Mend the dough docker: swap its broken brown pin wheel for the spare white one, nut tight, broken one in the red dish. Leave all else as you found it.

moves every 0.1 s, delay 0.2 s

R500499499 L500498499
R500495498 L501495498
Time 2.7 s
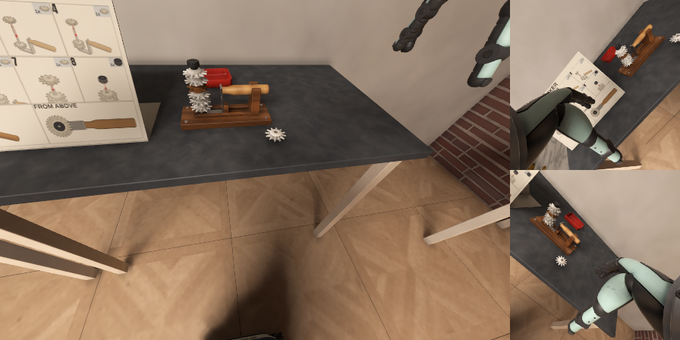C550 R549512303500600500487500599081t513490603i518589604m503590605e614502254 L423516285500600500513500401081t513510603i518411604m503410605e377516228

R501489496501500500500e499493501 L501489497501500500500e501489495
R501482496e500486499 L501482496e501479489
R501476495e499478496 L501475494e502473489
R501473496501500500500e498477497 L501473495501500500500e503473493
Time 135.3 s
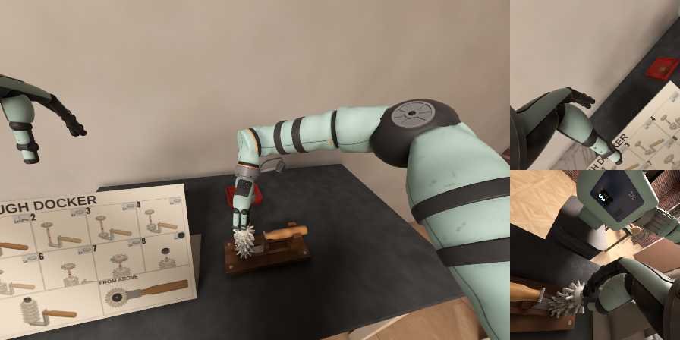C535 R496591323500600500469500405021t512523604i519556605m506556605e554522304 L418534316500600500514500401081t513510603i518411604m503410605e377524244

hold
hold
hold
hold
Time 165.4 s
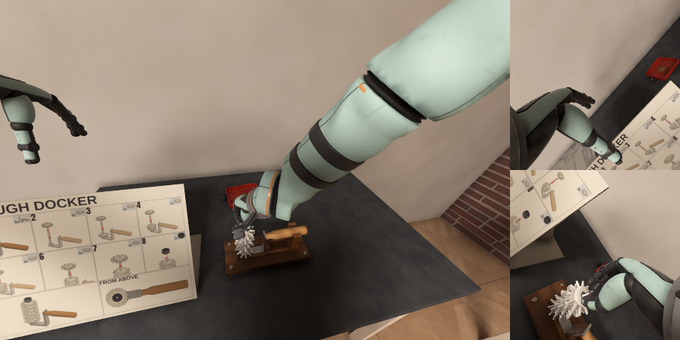C535 R495594323498600500466500594018t513524604i520555606m505555605e537490276 L418534317500600500514500401081t513510603i518411604m503410605e377524244

R502500497500523499500e493508507
R502499498500507499500i500505500m500505500e505506511
R502499499500495499500e517506516
R502500498500477500500e543513530
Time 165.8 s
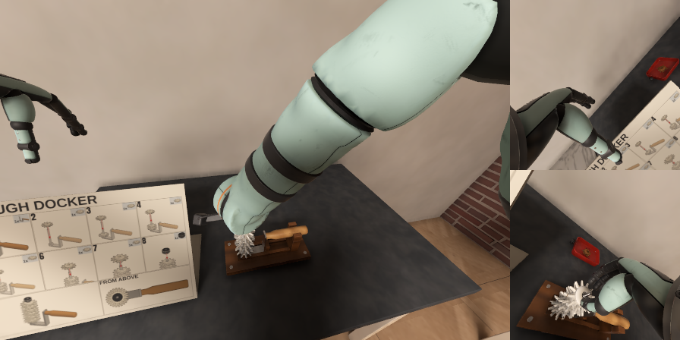C535 R496594322499600500515500599029t513519604i520560605m505560605e534492277 L418534317500600500514500401081t513510603i518411604m503410605e377524244

R501499499500459500500e568522540
R502498500500450501500
R503499500500448501500
R501499499500451501500e533511506
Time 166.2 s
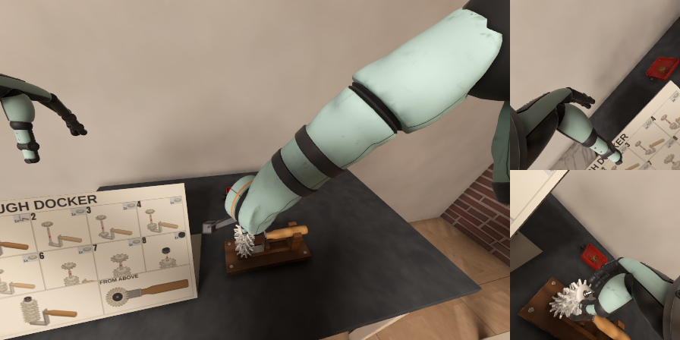C535 R495594322500600500471500596031t513517604i520561605m505561605e559499290 L418534317500600500514500401081t513510603i518411604m503410605e377524244

R500499498500456501500e500492493
R499498499501460501500
R498496500501465502500e464484487
R500497500500470501500e483499499
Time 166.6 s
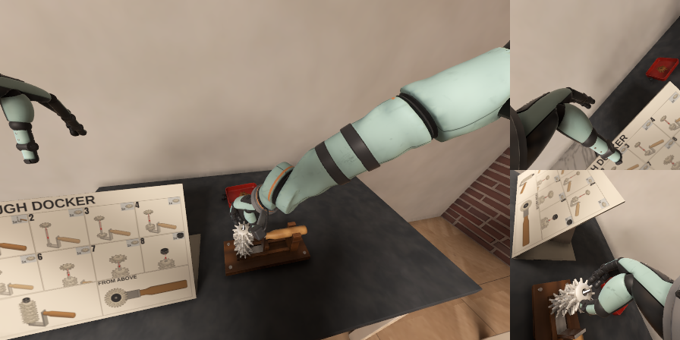C535 R495595322500600500415500553031t513517604i520561605m505561605e559497287 L418534316500600500514500401081t513510603i518411604m503410605e376524244

R504500498499471499500e496508508
R503499499499467500500e503515514
R501498499500458500500e509525521
R501499498500451500500e510535527
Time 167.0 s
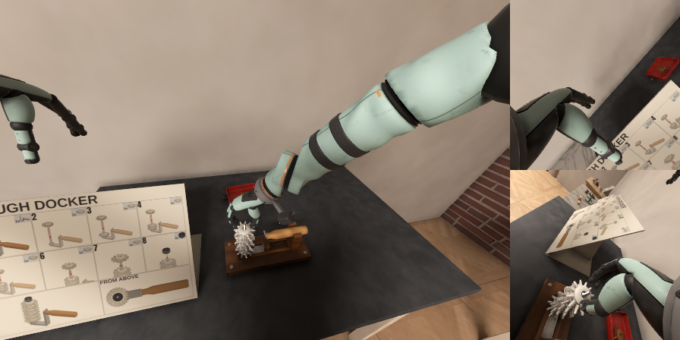C535 R495594322499600500400499506031t513517604i520561605m505561605e557499290 L418534317500600500514500401081t513510603i518411604m503410605e377524244

R501499500500448500500e504540528
R501499501501448500500
R501499500501449500500
R500498498500456500500t500505500i500496500m500495500
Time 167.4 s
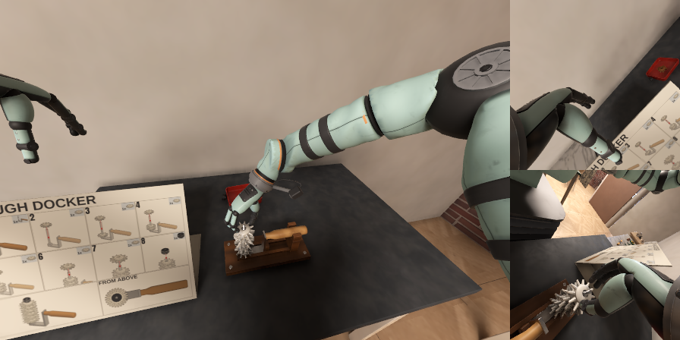C535 R496594322500600500423500436031t513517604i520561605m505561605e558513300 L418534316500600500514500401081t513510603i518411604m503410605e377524244

R499498497499472500500
Ri500496500m500495500
R500499499500502501500t500504500i500496500m500497500
R501499499500516501500t500501500i500499500
